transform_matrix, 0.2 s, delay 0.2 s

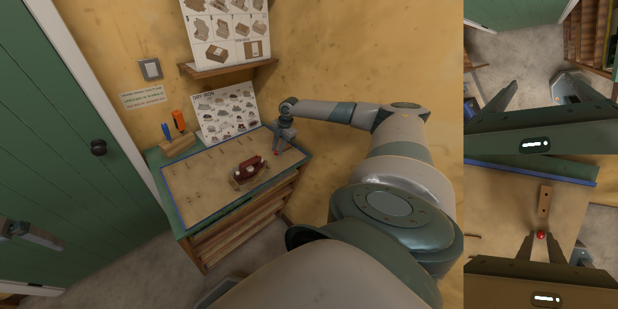R 494 -601 41, -1 0 -100, -100 1 1, 32. L 496 344 143, 0 0 -100, 0 -100 0, 128. Base. Head -34 44. Camera 122 -47 621, 59 -40 -70, -56 -83 0
right matrix: -0.011 -1.000 -0.005 0.494 -1.000 0.011 0.003 -0.601 -0.003 0.005 -1.000 0.041; gripper: 0.032
left matrix: 1.000 0.000 -0.002 0.496 0.000 -1.000 0.000 0.344 -0.002 0.000 -1.000 0.143; gripper: 0.128
base: 0.000 0.000 0.000
head: -0.597 0.774

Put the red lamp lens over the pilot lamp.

right matrix: -0.011 -1.000 0.002 0.495 -1.000 0.011 -0.001 -0.601 0.001 -0.002 -1.000 0.029; gripper: 0.012
left matrix: 1.000 0.000 -0.004 0.496 0.000 -1.000 -0.001 0.344 -0.004 0.001 -1.000 0.143
